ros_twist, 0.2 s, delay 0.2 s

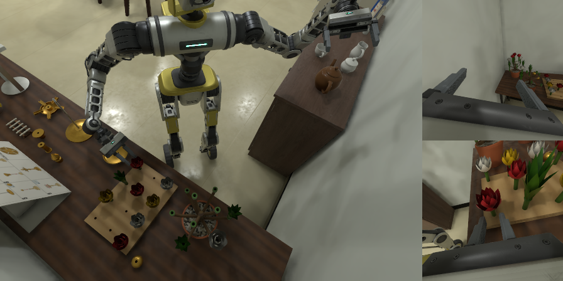R 302 -329 64, 62 55 -56, 66 -75 0, 29. L 319 421 559, 91 -41 -10, -42 -83 -36, 110. Base. Camera 733 -157 918, -45 20 -87, 26 96 8

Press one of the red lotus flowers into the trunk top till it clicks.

right_twist: {linear: {x: 0.055, y: 0.050, z: -0.053}, angular: {x: 0.01, y: -0.01, z: 0.00}}
right_gripper: {position: 0.029}
left_twist: {linear: {x: 0.000, y: 0.000, z: 0.000}, angular: {x: 0.00, y: 0.00, z: 0.00}}
left_gripper: {position: 0.110}
cmd_vel: {linear: {x: 0.000, y: 0.000}, angular: {z: 0.00}}
